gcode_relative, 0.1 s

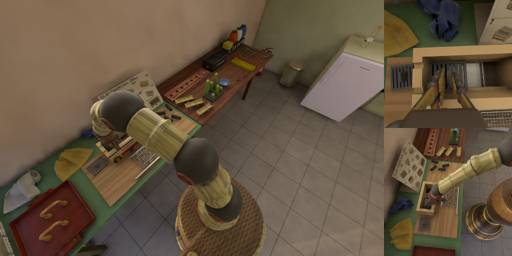R 720 210 95, 34 5 -94, 14 -99 0, 16. Base. Camera 34 147 953, 43 -38 -82, -66 -76 1

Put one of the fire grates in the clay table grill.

G91 G1 X0.0 Y0.0 Z0.0 A0.0 B0.0 C0.0 S44.2
